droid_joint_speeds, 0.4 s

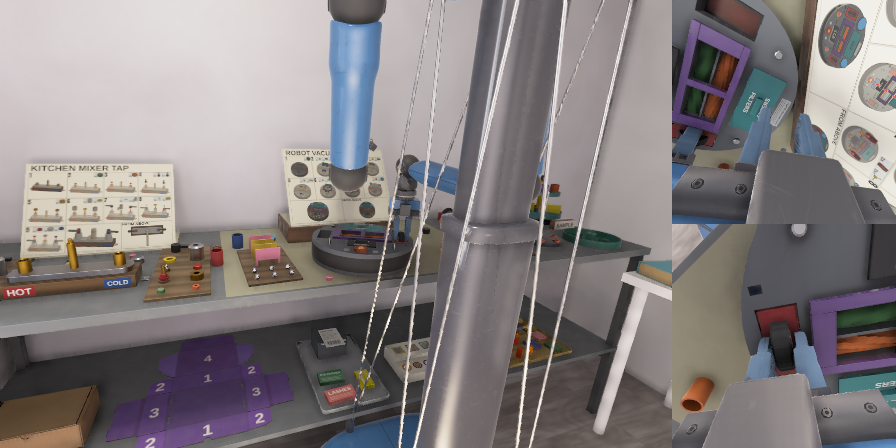R joints -30 -12 111 0 -99 -126, 325 -74 83, 0 0 -100, 41 91 0, 24. L joints -21 12 109 0 -112 104, 493 59 222, 15 -5 -99, 98 -12 16, 28. Torso joints 811. Base. Camera -622 489 422, 91 -32 -28, -32 -95 4

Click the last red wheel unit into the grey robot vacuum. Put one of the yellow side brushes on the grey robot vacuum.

[0.00, -0.01, 0.01, 0.00, 0.00, 0.00, 0.74, 0.00, 0.00, 0.00, 0.00, 0.00, 0.00, 0.71, 0.000, 0.000, 0.000, 0.000]
